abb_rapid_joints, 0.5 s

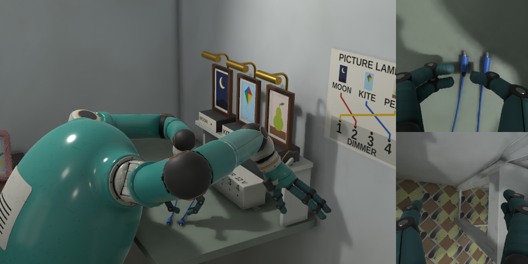R joints 90 131 -50 135 -93 72 -58, 422 -452 193, 47 -31 -83, 5 -92 38, 126, tips 0 -75 146, 12 74 147, -12 74 147. L joints 104 33 -65 124 -93 89 -106, 299 -56 30, -13 -17 -98, -78 62 -1, 22, tips 0 20 129, 12 -19 130, -12 -19 130. Torso joints 349. Base. Camera -392 -1298 822, 48 81 -34, 86 -52 0
T_ROB_R: MoveAbsJ [90.3,131.0,-50.1,135.4,-93.0,71.5,-57.8], vmax, fine, tool0;
T_ROB_R: g_MoveTo 126.1;
T_ROB_R: Set_thumb [0.0,-74.9,145.6];
T_ROB_R: Set_index [11.5,73.7,146.7];
T_ROB_R: Set_middle [-11.5,73.7,146.7];
T_ROB_L: MoveAbsJ [104.4,32.7,-65.1,123.9,-92.9,89.1,-106.3], vmax, fine, tool0;
T_ROB_L: g_MoveTo 22.1;
T_ROB_L: Set_thumb [0.0,20.1,129.4];
T_ROB_L: Set_index [11.5,-19.0,130.4];
T_ROB_L: Set_middle [-11.5,-19.1,130.5];
Set_torso [348.6];
Set_base [0.0,0.0,0.0];

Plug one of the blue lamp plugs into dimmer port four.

T_ROB_R: MoveAbsJ [90.3,131.1,-50.2,135.4,-93.0,71.4,-57.8], vmax, fine, tool0;
T_ROB_L: MoveAbsJ [102.8,31.1,-67.5,121.4,-95.4,87.9,-107.9], vmax, fine, tool0;
T_ROB_L: g_MoveTo 22.3;
T_ROB_L: Set_thumb [0.0,20.6,129.2];
T_ROB_L: Set_index [11.5,-19.0,130.7];
T_ROB_L: Set_middle [-11.5,-19.0,130.7];
Set_base [0.1,0.0,0.0];
